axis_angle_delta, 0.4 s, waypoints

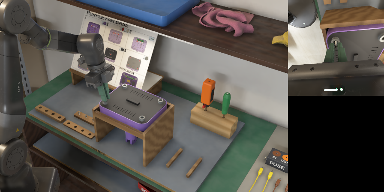R 391 -295 1026, -12 -17 -98, 82 -57 0, 8. Camera -757 -458 1908, 79 1 -61, 1 -100 -1

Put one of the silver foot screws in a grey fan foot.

position: 0.0 0.1 -1.1; rotation: -0.44 -0.88 0.15 0.1; gripper: 0.7
